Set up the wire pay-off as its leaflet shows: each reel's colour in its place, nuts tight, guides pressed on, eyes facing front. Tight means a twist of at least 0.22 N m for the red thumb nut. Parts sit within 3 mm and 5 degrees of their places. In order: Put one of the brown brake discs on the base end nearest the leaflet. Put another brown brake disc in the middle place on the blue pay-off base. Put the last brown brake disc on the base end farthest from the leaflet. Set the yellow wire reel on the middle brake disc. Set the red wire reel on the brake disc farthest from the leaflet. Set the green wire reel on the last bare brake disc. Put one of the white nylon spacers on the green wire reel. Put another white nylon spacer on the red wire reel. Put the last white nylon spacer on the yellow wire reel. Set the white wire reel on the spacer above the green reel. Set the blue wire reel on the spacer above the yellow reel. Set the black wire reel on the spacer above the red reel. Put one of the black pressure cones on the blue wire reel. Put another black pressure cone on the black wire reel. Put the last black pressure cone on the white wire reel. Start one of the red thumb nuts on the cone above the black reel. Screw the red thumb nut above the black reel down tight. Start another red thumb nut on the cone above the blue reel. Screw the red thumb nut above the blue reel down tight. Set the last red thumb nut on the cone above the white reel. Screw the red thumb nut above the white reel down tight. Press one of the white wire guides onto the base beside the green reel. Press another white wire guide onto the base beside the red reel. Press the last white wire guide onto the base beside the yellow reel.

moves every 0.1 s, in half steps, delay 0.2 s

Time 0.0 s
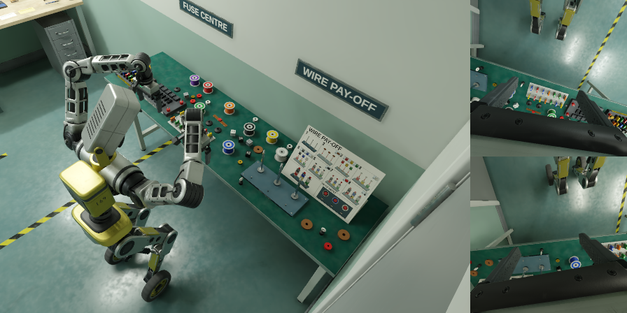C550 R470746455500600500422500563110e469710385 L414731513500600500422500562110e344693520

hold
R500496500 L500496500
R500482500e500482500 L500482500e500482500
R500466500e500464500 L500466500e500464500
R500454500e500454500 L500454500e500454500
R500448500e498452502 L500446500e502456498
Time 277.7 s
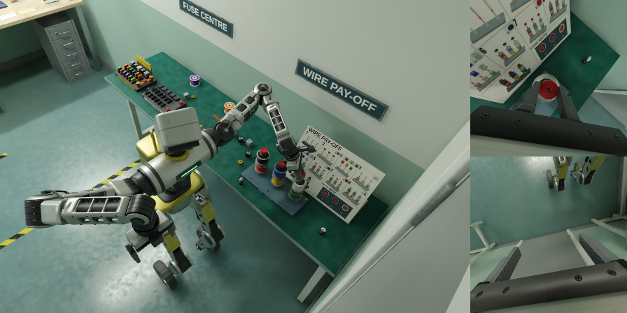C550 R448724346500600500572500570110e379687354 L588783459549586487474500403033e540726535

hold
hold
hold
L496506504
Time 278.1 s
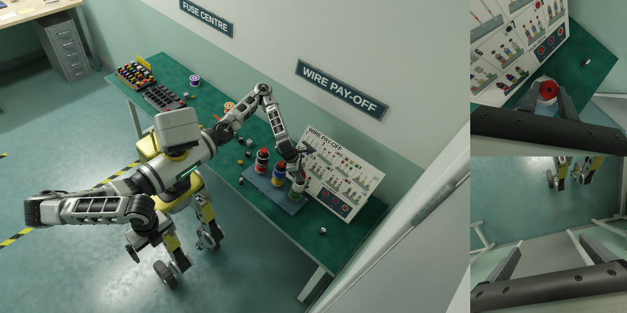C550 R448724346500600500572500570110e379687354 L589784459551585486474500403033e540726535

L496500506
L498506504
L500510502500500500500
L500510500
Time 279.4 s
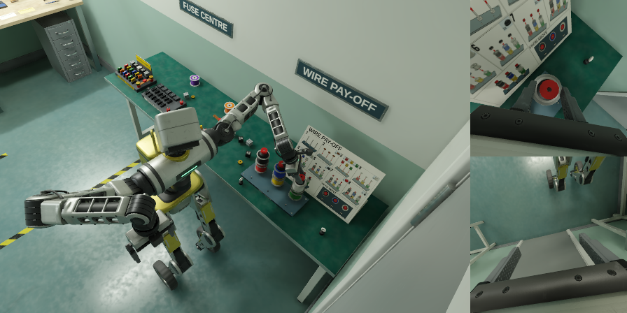C550 R448724346500600500572500570110e379687354 L588787460549586487474500403046e540726535

L500502500508500527500
L500502500508500533500
L498500498508500535500
L498500500510500535500
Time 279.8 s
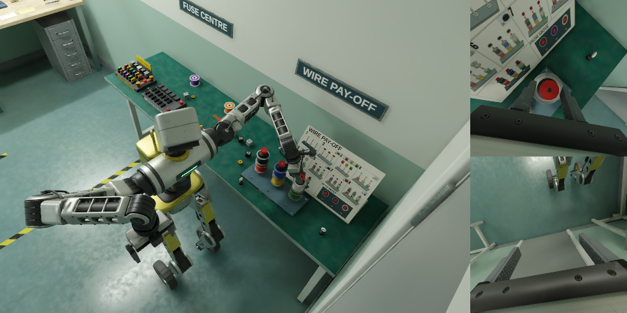C550 R448724346500600500572500570110e379687354 L588787460536593490474500403046e544729532

L498500500510500533500
L498500500508500533500
L498498500506500526500
L498498500505500518500
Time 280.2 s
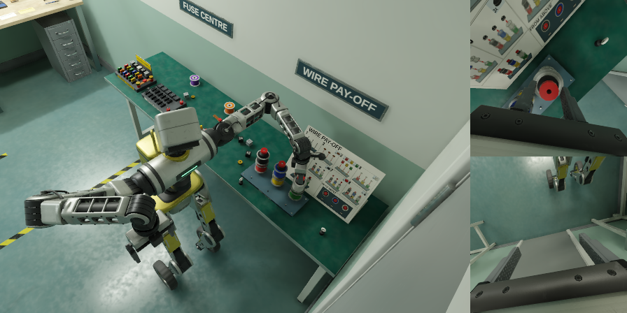C550 R448724346500600500572500570110e379687354 L588787460512599497474500403046e550735525

hold
L500500500502500502500
hold
L502500500500500500500
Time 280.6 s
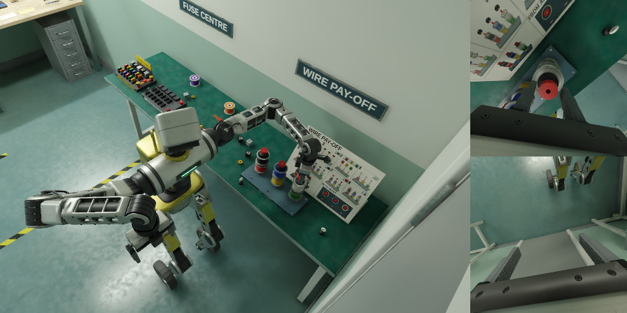C550 R448724346500600500572500570110e379687354 L587787460500600500474500403046e552737523

hold
L500500498500494500500
L500500498500462500500
L500500500498430500500
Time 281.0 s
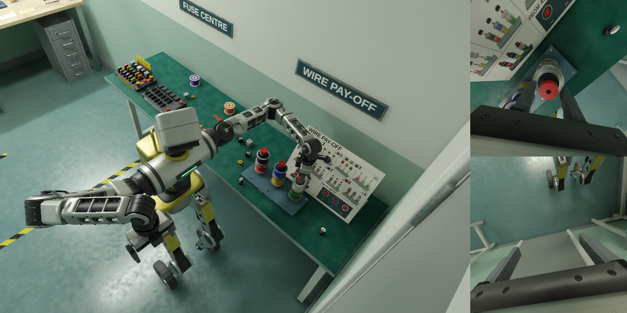C550 R448724346500600500572500570110e379687354 L587787460500600500475500403046e553737522

L500502500498412500500
L500502500500408500500
L500500500500408500500
L500500502500410500500
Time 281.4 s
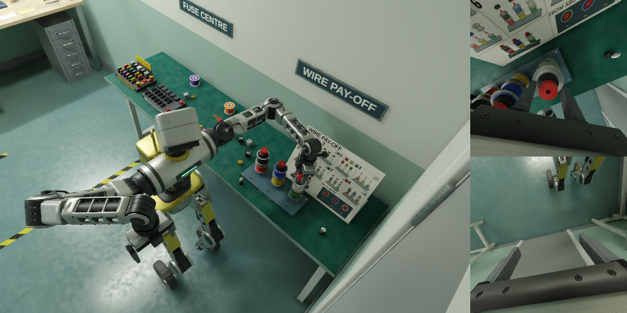C550 R448724346500600500572500570110e379687354 L587787459500600499526499403046e552737523

L500500502500410502500
L500502500500408502500
L500502498500408500500
L500500500500416500500
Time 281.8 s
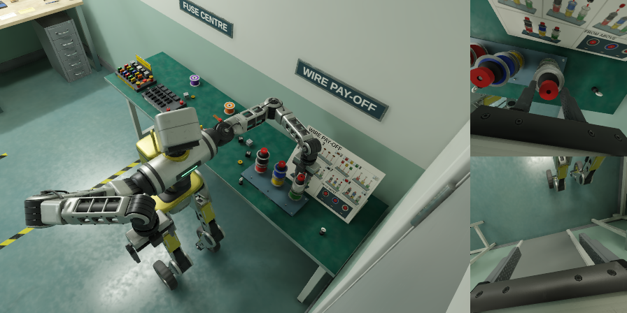C550 R448724346500600500572500570110e379687354 L588787460500600499580500440046e552737523

L500498500500446500500
hold
hold
L500502500500500500460
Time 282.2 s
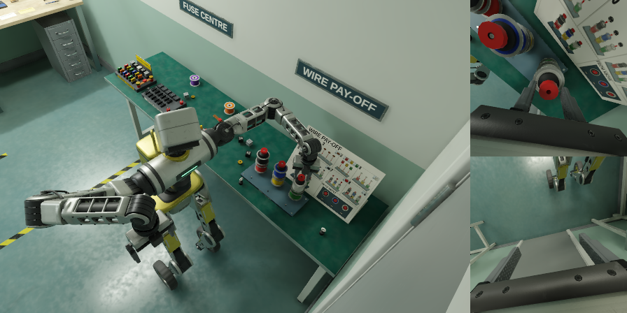C550 R448724346500600500572500570110e379687354 L588787460500600499599500486046e552737523

L500502500500500500460
L500500500500500500468
hold
L500500500500508500500
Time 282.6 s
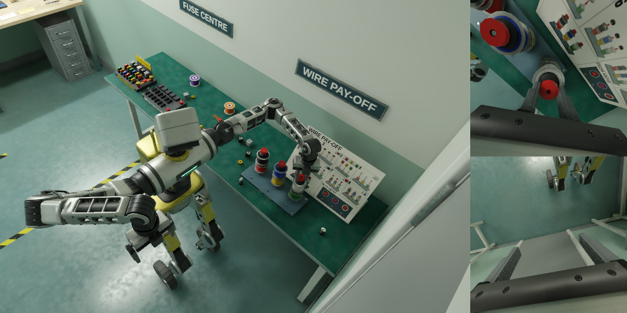C550 R448724346500600500572500570110e379687354 L587787459500600499599500486032e552737523

L500500500500546500500
L500500500500588500500
L500500500500608500500
L500500500500612500500
